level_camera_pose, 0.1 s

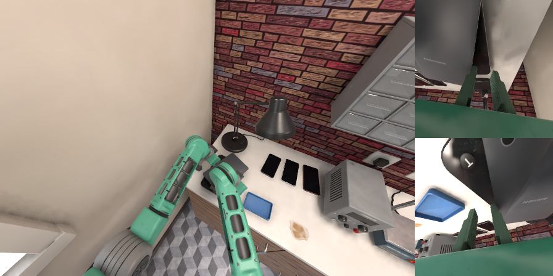R 156 655 275, 42 87 27, -59 3 81, 28. L 49 652 415, 39 87 31, -61 -1 79, 28. Base. Head 22 49. Camera 747, 0 75 66, 100 0 0
R539664319542587527441503581028 L512663354539587531439499579028 B500500500 E500500

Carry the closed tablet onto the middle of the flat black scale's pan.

R538666322540587529441500580030 L514666354540587530440500580030
